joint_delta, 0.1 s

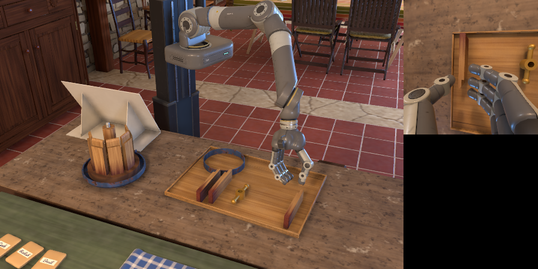R joints -7 75 -46 69 43 46 109, 776 -256 122, 23 -22 -95, -95 -27 -17, 27, tips 0 -46 176, 30 4 174, 0 4 174, -30 4 174. Torso joints 933. Base. Camera 1410 -1296 957, -62 61 -49, 71 71 -2

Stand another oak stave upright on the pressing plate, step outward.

R511532511462505482492501t500500500i500501501m500500500r500500500 B500500500
